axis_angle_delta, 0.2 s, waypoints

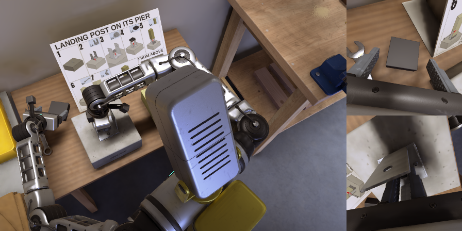R 442 30 874, -1 -1 -100, -89 46 0, 18. L 636 132 829, 44 -55 -71, -78 -62 0, 89. Base. Camera -3 219 1914, 26 -35 -90, -69 -72 7

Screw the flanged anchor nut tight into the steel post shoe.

right position: 0.0 0.0 -0.6; rotation: 0.48 0.88 0.00 0.1; gripper: 0.0
base: 0.0 0.0 0.0
